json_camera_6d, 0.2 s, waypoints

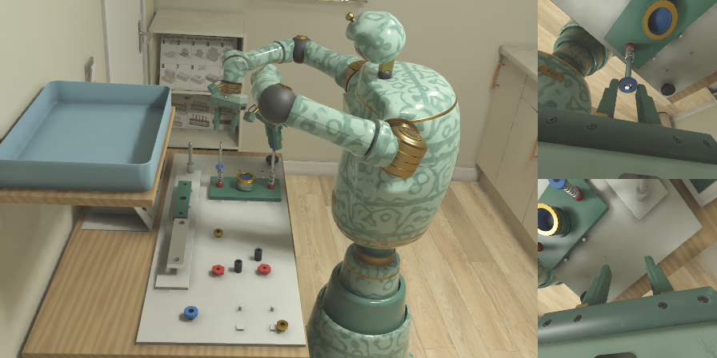R -145 -165 1921, -18 94 29, -88 -28 37, 50. L 18 -108 1767, 12 80 59, -53 -45 72, 27. Base. Camera 964, 7 -87 -50
{"right": {"position": [-0.145, -0.165, 1.921], "rotation": [-0.432, 0.187, -0.883, -0.885, -0.279, 0.373], "gripper": 0.050}, "left": {"position": [0.018, -0.108, 1.767], "rotation": [-0.838, 0.397, -0.374, -0.533, -0.451, 0.716], "gripper": 0.027}, "base": [0.000, 0.000, 0.000]}

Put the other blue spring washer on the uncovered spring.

{"right": {"position": [-0.145, -0.165, 1.921], "rotation": [-0.431, 0.187, -0.883, -0.885, -0.279, 0.373], "gripper": 0.050}, "left": {"position": [0.017, -0.091, 1.777], "rotation": [-0.839, 0.396, -0.374, -0.533, -0.452, 0.716], "gripper": 0.022}, "base": [0.000, 0.000, 0.000]}
